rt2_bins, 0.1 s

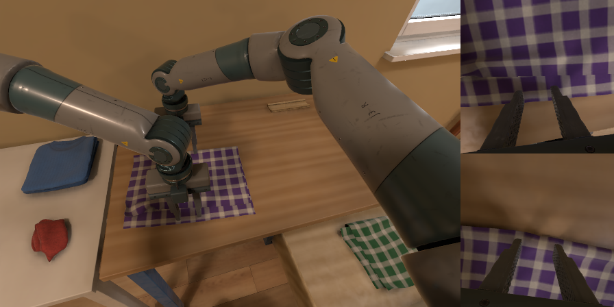R 659 92 866, 0 0 -100, 8 -100 0, 50. L 425 75 865, 0 0 -100, 8 -100 0, 43. Base. Head -6 46. Camera 137 -7 1379, 69 -7 -72, -10 -100 0

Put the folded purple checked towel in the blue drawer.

0 128 128 125 128 128 128 156 128 128 125 128 128 128 169 128 128 128 128 128
